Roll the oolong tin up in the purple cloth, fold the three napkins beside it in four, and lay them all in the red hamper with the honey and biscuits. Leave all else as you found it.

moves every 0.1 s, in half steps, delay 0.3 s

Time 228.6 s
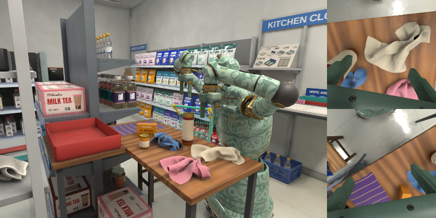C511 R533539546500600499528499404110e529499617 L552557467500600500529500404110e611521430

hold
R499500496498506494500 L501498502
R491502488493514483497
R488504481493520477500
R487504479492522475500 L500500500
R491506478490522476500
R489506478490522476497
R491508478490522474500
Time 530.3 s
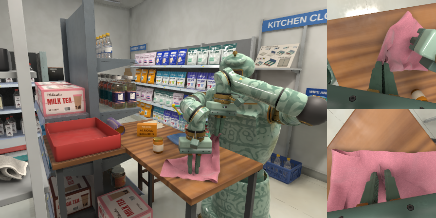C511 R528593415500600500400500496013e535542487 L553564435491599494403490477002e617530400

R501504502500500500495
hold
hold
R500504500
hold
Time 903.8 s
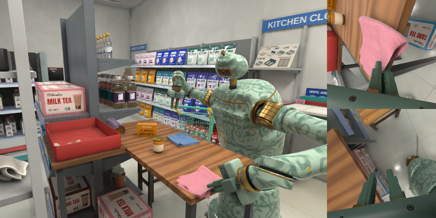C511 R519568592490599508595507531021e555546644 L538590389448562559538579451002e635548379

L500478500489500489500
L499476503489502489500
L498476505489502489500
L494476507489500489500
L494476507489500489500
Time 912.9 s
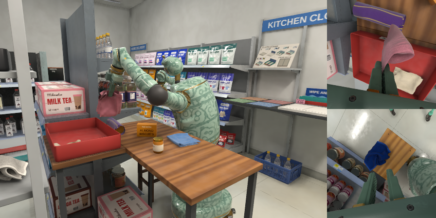C511 R491568696494599511599507489021e546546729 L429536508466592519547534419002e494528462

hold
hold
hold
hold
hold
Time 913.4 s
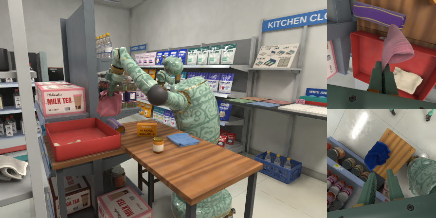C511 R491568696494599512599507489021e546546729 L429536508466592519547534419002e494528462

hold
L460502507504500499500
L420504515507502497500
L405510521507502497500
L411510520508500499500
L421510518509500501500
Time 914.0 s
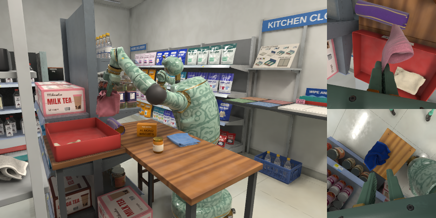C511 R491568696494599512599507489021e546546729 L420536510468592522547536419002e489526465

L428514520509502501500
L433518520508500499500
L435522521508498499500
L441526524509496501500
L447530523509496501500
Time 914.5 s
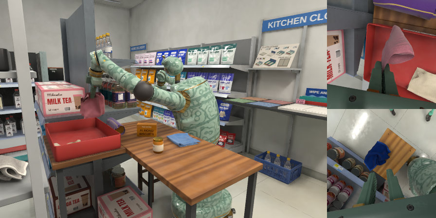C511 R491568696494599512599507489021e546546729 L401540515470591529547540421002e477525473

L457532517509498501500
L470532510509498501500
L484530502506498500500
L492530497504498499500
L498530494503500497500
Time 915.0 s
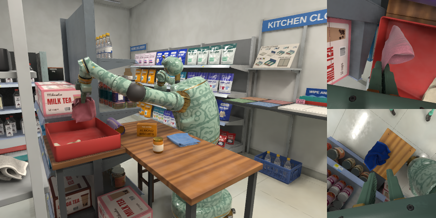C511 R491568696494599512599507489021e546546729 L386549520471589536550546427002e467529481

L502528493503500497500
L508526488501500497500
L514524486
L518522480499500498500
L522520474497500499500
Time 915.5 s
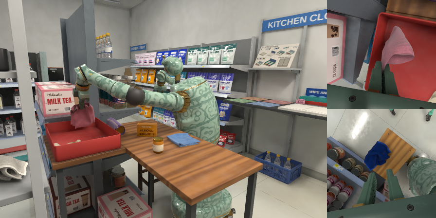C511 R491568696494599511599507489021e546546729 L386557518473588538551547428002e467533480

L525518471497500499500
L527516470
L528514467499500498500
L529514465
L531514464499500498500
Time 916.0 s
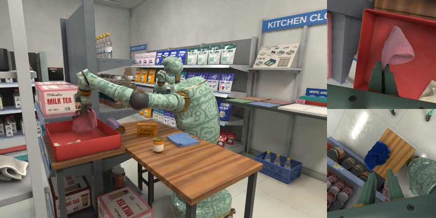C511 R491568696494599511599507489021e546546729 L391562513473589537552545427002e472535475

L533514463
L534514465499502498500
L532516466497502499500
L531516464
L531516464499500498500
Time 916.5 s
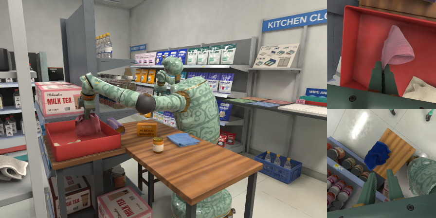C511 R491568696494599511599507489021e546546729 L398566503474590536552545427002e480539468

L532518466
L531518469499500498500
L520510479
hold
hold
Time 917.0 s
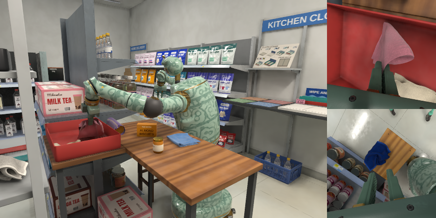C511 R491568696494599511599507489021e546546729 L406571493475590535552543426002e488542462

hold
hold
L515510488
L527522476
L535526469
